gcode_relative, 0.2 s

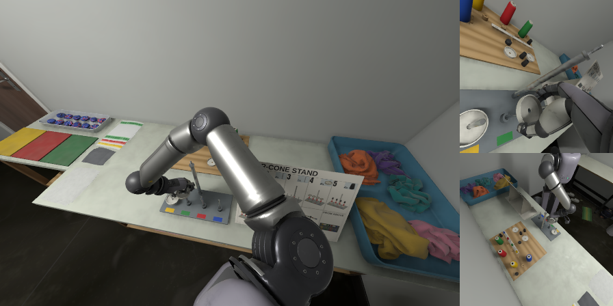R 456 -132 132, 0 0 -100, -27 -96 0, 53, tips 13 7 104, 20 72 105, 5 73 105, -8 36 47. Base. Head -45 49. Camera 106 -57 715, 46 -47 -75, -71 -70 0

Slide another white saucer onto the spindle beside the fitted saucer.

G91 G1 X0.0 Y-0.2 Z-2.9 A0.0 B0.0 C0.0 S37.6
